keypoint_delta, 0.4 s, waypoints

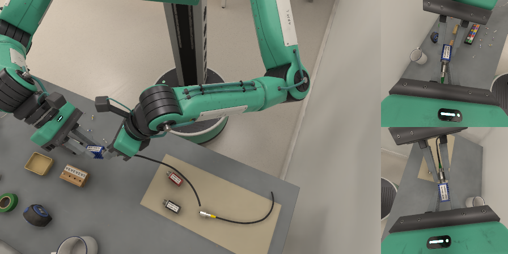R -286 523 175, 53 76 -38, -10 -38 -92, 24. L -236 521 170, -73 66 -20, 9 38 92, 17. Base. Camera 766, -6 91 40, 100 7 0

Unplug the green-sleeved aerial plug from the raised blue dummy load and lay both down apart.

R503525536493449406499454460 L494495451508492582511528612 B500500500
